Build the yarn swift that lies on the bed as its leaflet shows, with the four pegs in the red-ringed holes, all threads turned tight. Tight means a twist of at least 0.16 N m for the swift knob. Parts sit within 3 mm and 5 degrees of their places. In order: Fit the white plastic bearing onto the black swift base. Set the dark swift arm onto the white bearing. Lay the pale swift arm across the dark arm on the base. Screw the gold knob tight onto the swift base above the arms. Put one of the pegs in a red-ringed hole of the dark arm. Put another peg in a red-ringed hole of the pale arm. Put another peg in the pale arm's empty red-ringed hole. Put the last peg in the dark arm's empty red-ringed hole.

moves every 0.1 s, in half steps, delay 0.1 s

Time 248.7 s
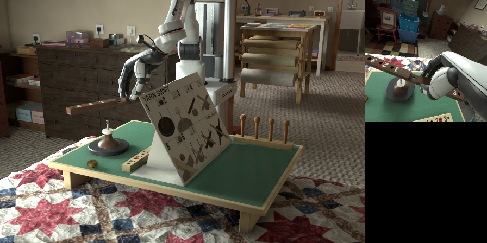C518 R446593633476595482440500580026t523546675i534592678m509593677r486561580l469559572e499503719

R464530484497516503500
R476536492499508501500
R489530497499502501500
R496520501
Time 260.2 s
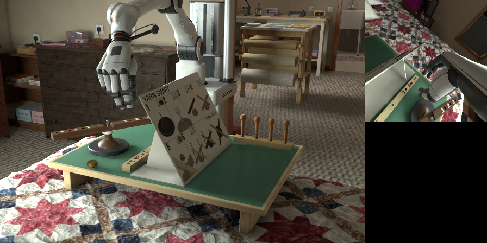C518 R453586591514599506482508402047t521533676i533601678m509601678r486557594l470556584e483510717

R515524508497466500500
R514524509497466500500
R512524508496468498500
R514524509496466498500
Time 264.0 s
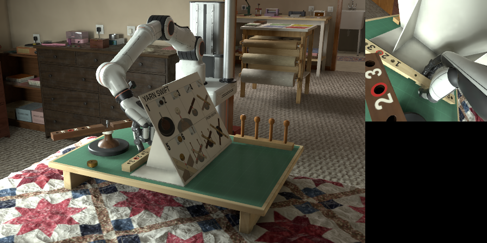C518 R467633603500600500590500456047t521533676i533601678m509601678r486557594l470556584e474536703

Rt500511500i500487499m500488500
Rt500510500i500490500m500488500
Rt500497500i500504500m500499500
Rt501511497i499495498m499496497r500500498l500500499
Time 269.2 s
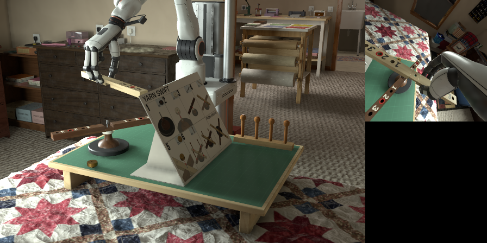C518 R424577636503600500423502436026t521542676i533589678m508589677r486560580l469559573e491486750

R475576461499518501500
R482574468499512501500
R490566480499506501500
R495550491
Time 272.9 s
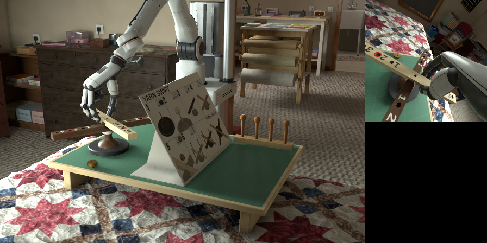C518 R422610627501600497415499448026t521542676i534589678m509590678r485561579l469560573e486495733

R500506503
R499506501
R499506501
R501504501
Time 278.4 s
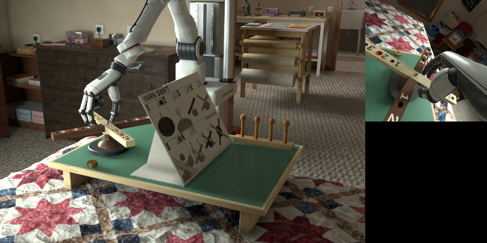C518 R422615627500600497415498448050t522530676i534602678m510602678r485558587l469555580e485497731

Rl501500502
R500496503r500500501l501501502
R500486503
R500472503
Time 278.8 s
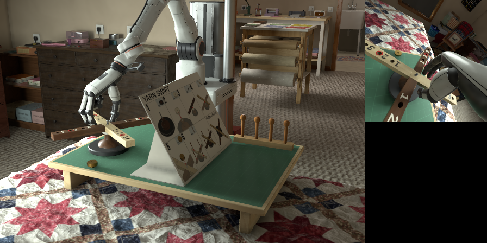C518 R422615627500600496415498448051t522530676i534602678m509602678r486558593l470555584e485497731

R501460501
R501456501
R500468500
hold
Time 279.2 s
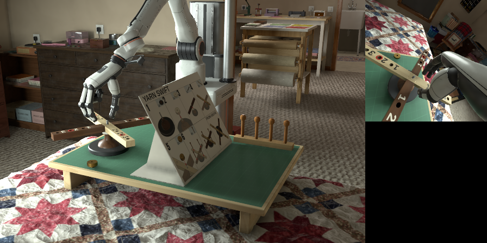C518 R423608627500600496415498448051t522530676i534602678m509602678r486558593l470556585e486495734

R500500503501500499500
hold
hold
hold
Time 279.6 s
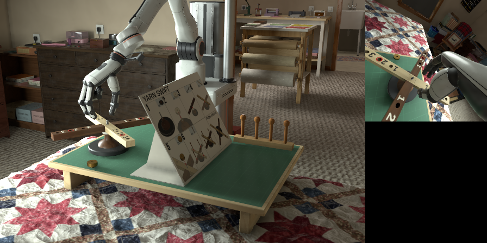C518 R422606627501600497415499448051t522530676i534602678m509602678r486558593l470556585e486494734

Rt499497501i499505501m500497498
Rt499485503i496519503m499479485
Rt500469502i493534502m499462459
Rt501462499i493538498m500466442
Rt501469496i492526495m501482447
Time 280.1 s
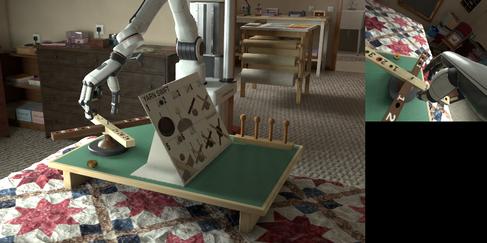C518 R422606627501600497415499448064t521516679i530622681m507580661r486558593l470556585e486494734

Ri494512496m501499472
Rm501499488
Rm500499495
hold
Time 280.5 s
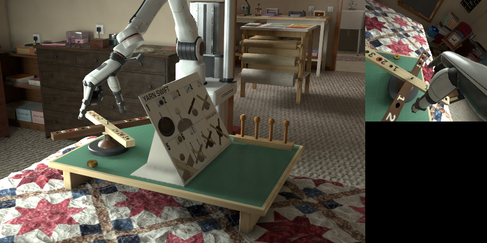C518 R422606627501600497415499448099t522485675i522648676m508563609r486558593l470556585e486494734

hold
hold
R500496500t500503501i500499500
R499486490t500511502i500494502
R498474477500498500500t500516501i500489501
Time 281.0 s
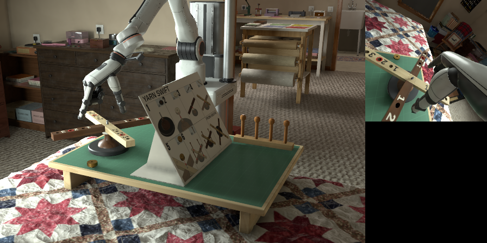C518 R422606627501600497415499448098t522485675i522648676m508561605r486558593l470556585e486494734

R497472464500496500500t500514500i500485501
R496476457500494500500t500510500i500488500
R494480454499494501500t500510500i500489500
R491482451499492501500t500514500i500488500
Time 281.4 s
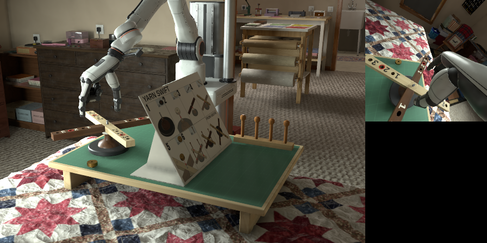C518 R422601620501600497416499446073t522502677i522632678m508561605r486558593l470556585e485497731

R491488451499490501500i500488500
R490492450499490501500t500511500i500488500
R491498451499490501500t500510500i500488500
R491502451499490501500t500499500i500499500
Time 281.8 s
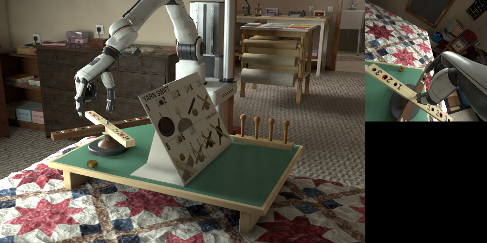C518 R420599608500600498420499440052t522516677i522618678m508561605r486558593l470556585e483503724

R491506451499490501500t500509499i500491499m501500498r500500499l500500498
R491512451499490501500t499500500i500498500m501500500r500500501l500499500
R492518453499490501500t500504500i500495500
R495524456499492501500t500505500i500494500r500500501l501500500
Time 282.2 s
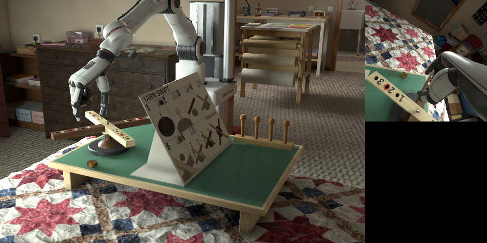C518 R418601597500600498425499434040t522524676i522608678m509561604r486557593l469556584e480512716

R498530459499492501500t501520497i501481497m500500496r500500496l501501497
R500534462499490501500t500503500i500497500m499500500r500500499l501500500
R503538465500490500500t500496501i500506501r500500501l500500501
R506538471500492500500i499512502
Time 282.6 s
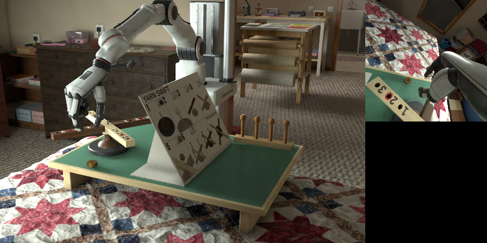C518 R417607588499600500430499429021t522536675i522596676m509561603r486557592l470556583e477523709

R508542474500494500500r500500501
R510542475497496500500
R512544481497498500500
R512542486
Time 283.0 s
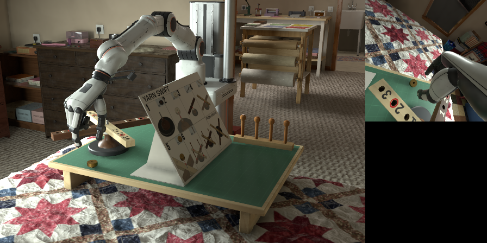C518 R419617581500600501434500425037t522526677i522608678m508561605r486557594l469555585e476534703

R506534492
R501524499
R500510503
hold
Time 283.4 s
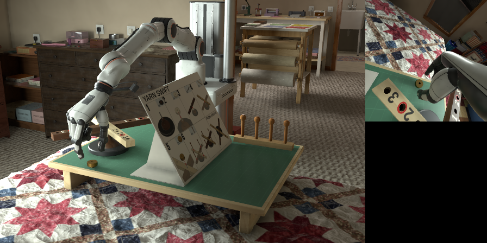C518 R421625579500600500434500425038t522526677i522608678m508561605r486557594l469555585e476539701

hold
hold
hold
R500514500t500507500i500494500
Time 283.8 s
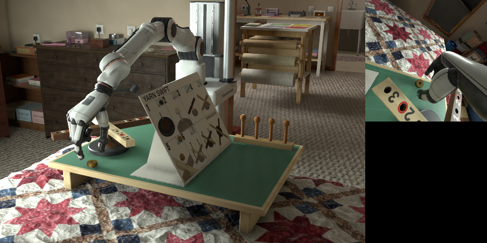C518 R421625579500600500434500425038t522526677i522608678m508561605r486557594l469555585e476538701

R501530499
R503536500501500499500i500494500
R501524501t500505499i500496499
R501512501t500500499
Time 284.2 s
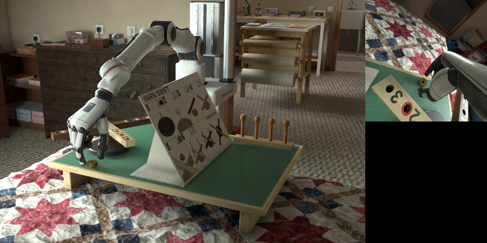C518 R421631578500600501434501425028t522532677i522602678m508561605r486557594l469555585e476542700

hold
Ri499500500
R500498503
Rt500501500i500499500
Rt500507500i500493500
Rt500510500i500489500
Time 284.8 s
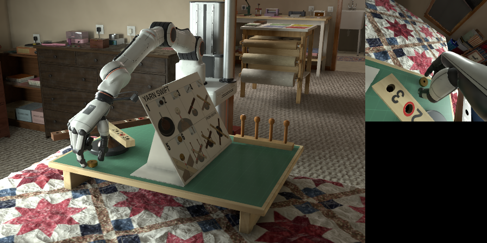C518 R421633578500600501434501425028t522532676i522601678m508561605r486557594l469555585e476543700

Rt500510500i500489500
Rt500498500i499500500
Rt500501500i500497499m500501499r500500499l501500499
Rt500507498i501492497m500500496r500500496l501500496
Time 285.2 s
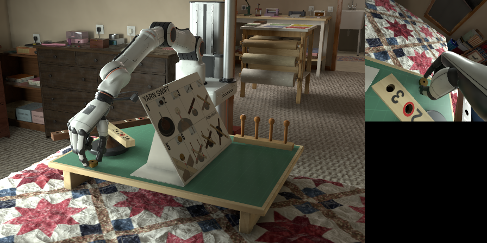C518 R421633578500600500434501425015t522540676i522593678m508561605r486557594l469555585e476543700

Rt501515497i502485496m500500495l501501496
Rm500500495r500500496l501501496
Rm500500495r500500496l501501496
Rt501513497m500500496r500500496
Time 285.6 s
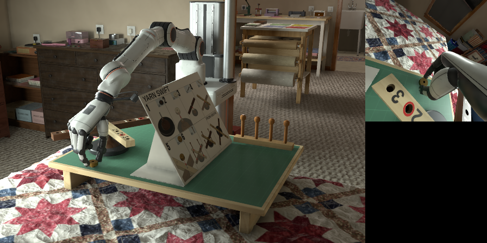C518 R421633578500600501434501425013t522542676i522590677m509562600r486557590l470556581e476543700

Rm500500496r500501496l500501497
Rm500500496r500501496l500501497
hold
Rm500500496r500501496l500501497
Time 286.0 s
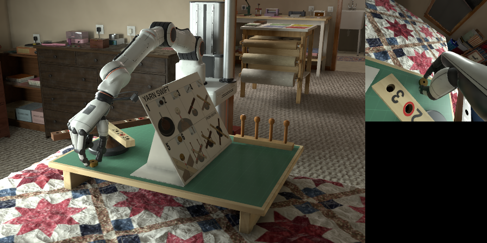C518 R421633578500600501434501425013t522542676i522590677m509562595r486558585l470558576e476543700

R500496503m500501496l500501497
R500484503
R500470503i502488497m500502498r499502498l500501499
R500450508
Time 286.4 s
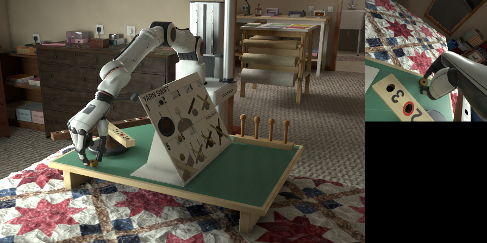C518 R421632578500600501434501425013t522542676i522590677m509563590r486559581l469559573e476542700

R499438517500502500500
R501428531500504500500
R502422544500508500500
R503418557500510500500
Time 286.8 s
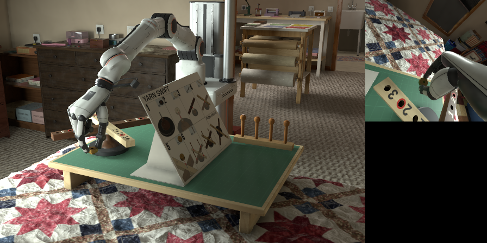C518 R421620582500600500433500426014t522542676i523590677m509564589r486560580l469560573e477532704

R502418565500512500500
R504424572503512500500
R503432578503512500500
R506444587503512500500
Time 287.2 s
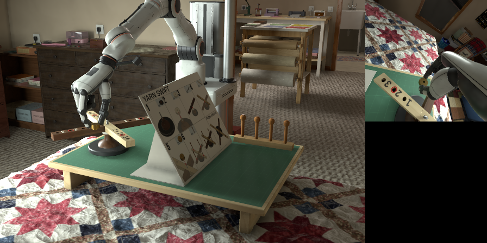C518 R422603595499600499427499432014t522542676i523590677m509564589r486560580l469560573e481513715

R510456591503510500500
R511482587504506499500
R510506577
R507526558
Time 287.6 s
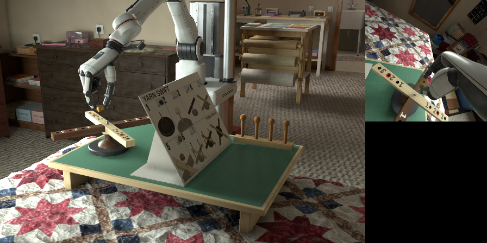C518 R424594613499600498422498437014t522542676i523590677m509564589r486560580l469560573e486498730

R505532541
R503530524
R501522510
R500510503
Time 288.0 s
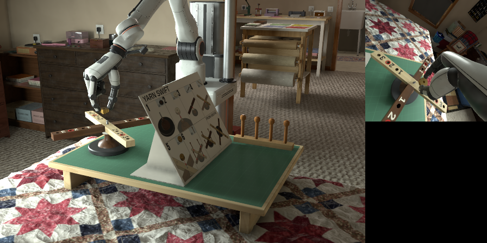C518 R425600623499600500422499438014t522542676i523590677m509564589r486560580l469560573e487494734

hold
hold
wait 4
R501498499
R504500496500502497500
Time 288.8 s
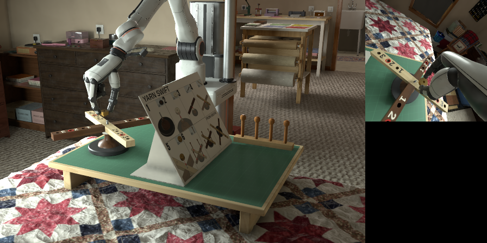C518 R425602623499600500422500438014t522542676i523590677m509564589r486560580l469560573e487495734

R506500495
R505500493501500499500
R505498493
R505500493500500497500
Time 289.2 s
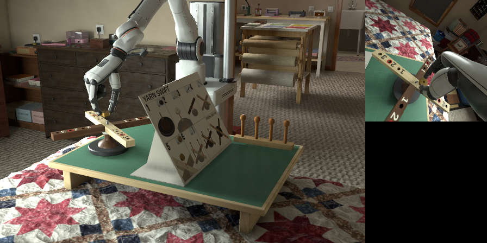C518 R426602621501600501421501438014t522542676i523590677m509564589r486560580l469560573e486496732

R506500495500500497500
R504502496
R505500493501500499500
R505500493
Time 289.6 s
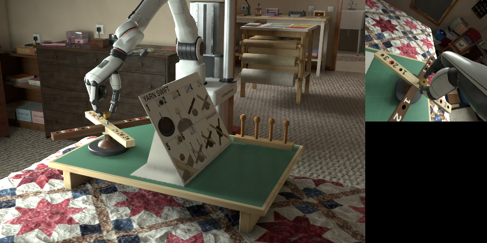C518 R427603620502600502421503438014t522542676i523590677m509564589r486560580l469560573e486497731

R504502496501500499500t501514497i501488497r500501499
R503506500
R500508500
R500508503
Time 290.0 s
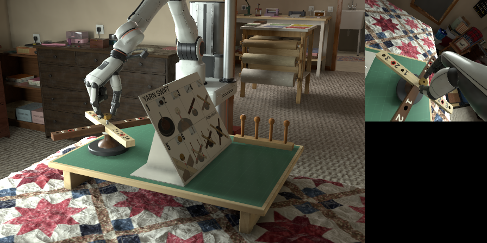C518 R428604618503600503421504438013t522543676i522591678m509564589r486561580l469560572e486498729

R500508503
R500498503
hold
hold
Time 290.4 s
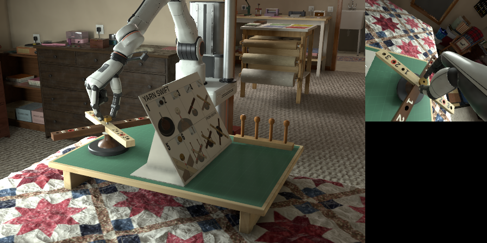C518 R428606618504600503421505438013t522543676i522591678m509564589r486561580l469560572e486498729

hold
hold
hold
hold
R500500503500498500500
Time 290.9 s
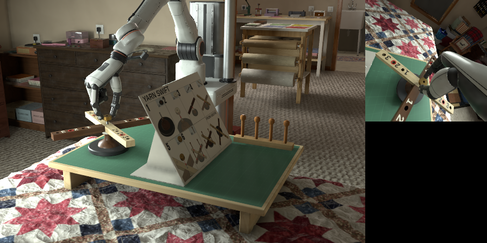C518 R428605618503600503421504438013t522543676i522591678m509564589r486561580l469560572e486498729

R500504503
R499506501
R499506501
R500504503
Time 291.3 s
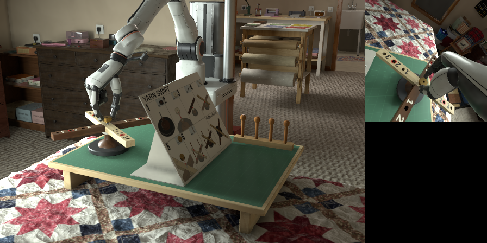C518 R428606618503600503422505438013t523543676i522591678m509564589r486561580l469560572e485498728

R500506503
R499506501
R500496503
R500496503
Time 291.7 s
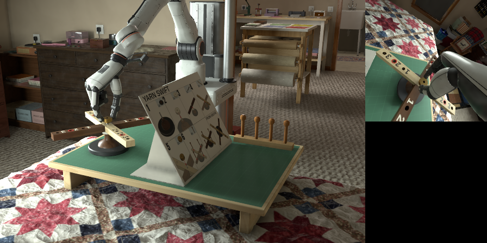C518 R428607618503600503422504438014t523542677i522590678m509564589r486561580l469560572e485499728

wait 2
Rt499513496i501487496
hold
R499498501t501509498i502491498m500500501r500500501l500500501
Rt501498500i501502500m500500503r500499502l500499502
Rt499496500i501505500m500499504r500499503l501499503
Rt493497500i506504500m500500504r500499503l501499503
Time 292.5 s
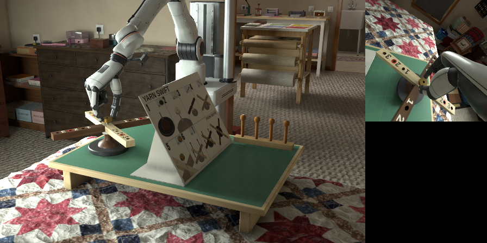C518 R428607618503600503422505438016t523541677i523591678m509564591r486560581l468559574e485499728

Rt485501500i513500500m500500503r500500503l501500503
Rt481507500i517493500m500500503r500500503
Rt484509500i515491500l500500502
Rt494510500i506490500m500500502r500499502
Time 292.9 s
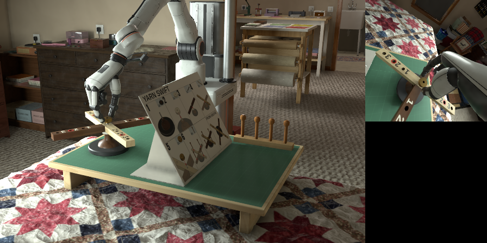C518 R428607618503600503422504438013t506543677i538590678m509563595r486560585l469559577e485499728

Rt504512499i498489498m500500502
Rt510513499i493487497l501500501
Rt511508500i494491498r500500501
Ri495493498m500500501
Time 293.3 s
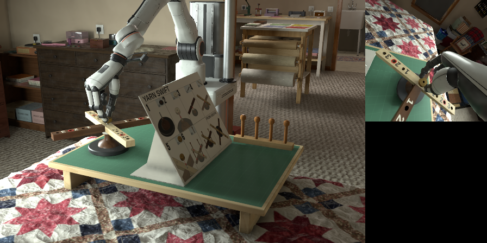C518 R428607618503600503422504438000t504551677i540582677m509563597r486559587l469558578e485499728

Rt511507499i494493497
Rt512507498i493494496
Rt514507497i492494496l500499501
Rt515508497i492493496r500500501
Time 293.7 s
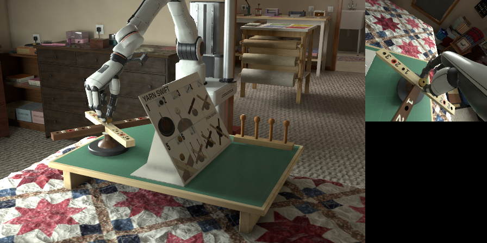C518 R428607618503600503422505438006t508547677i535585678m509563598r486559587l469558579e485499728

Rt515509497i492492497
Rt514511497i493490497m500500501
Ri495489497
Rt506500499i496502500
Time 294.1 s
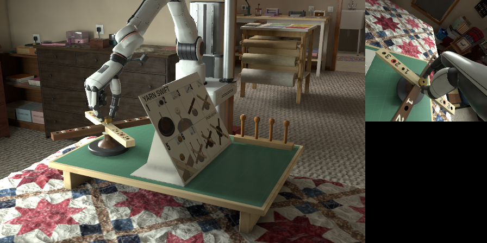C518 R428607618503600503422505438013t518542677i525589678m509563599r486559588l469557580e485499728

Rt503498499i498504500
Rt502496500i499505500
Rt497497500i503504500
Rt489500500i510501500
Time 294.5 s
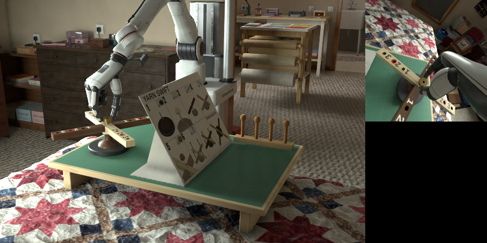C518 R428607618503600503422504438018t522539677i522593678m509563599r486559588l469557580e485499728

Rt483505500i517495500
Rt482509500i517491500
Rt490510500i510491500
Rt500511499i501490498
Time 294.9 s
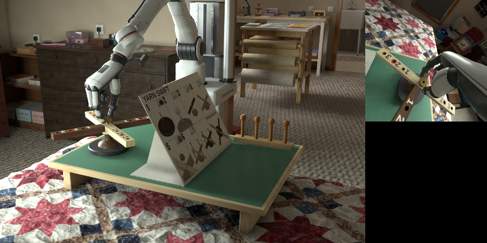C518 R428607618503600503422504438010t503544677i541588678m509563599r486559588l469557580e485499728

Rt508513499i495488497
Rt510512499i493488497
Rt510508500i494492498
Rt511507499i494493497
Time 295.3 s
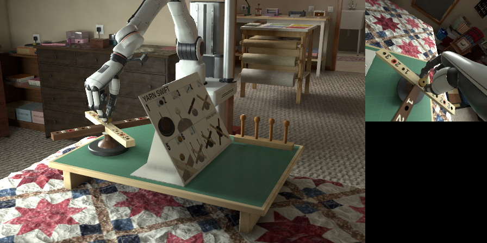C518 R428606618503600503422504438001t504550677i540582678m509563599r486559588l469557580e485499728

Rt513507498i494494497
Rt514507498i493494497
Rt515508497i492493496
Rt515509497i492492496
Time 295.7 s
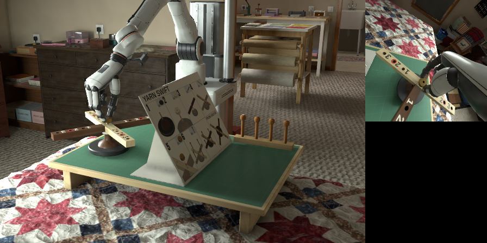C518 R428607618503600503422504438007t509546677i534586678m509563599r486559588l469557580e485499728

Rt515511496i492491496
Rt513512497i493490497
hold
Rt504499500i497503500
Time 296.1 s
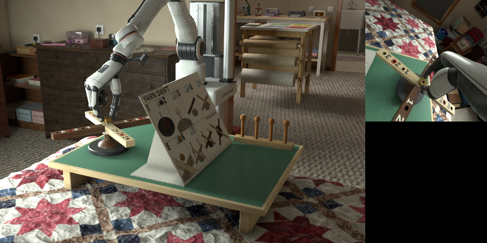C518 R428606618503600503422505438013t520542677i523590678m509563599r486559588l469557580e485499728

Rt502496500i499505500
Rt499496500i501505500
Rt493498499i508502500
Rt485503499i515497500
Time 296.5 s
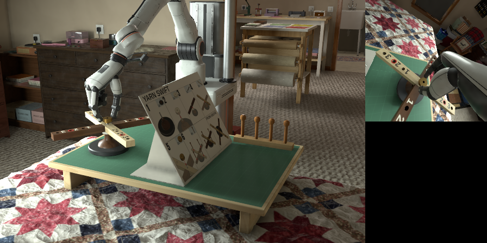C518 R428607618503600503422505438019t522539677i523594678m509564599r486559588l469557580e485499728

Rt481508500i518492500
Rt486510500i513491500
Rt495511500i504491499
Rt505512499i496489498
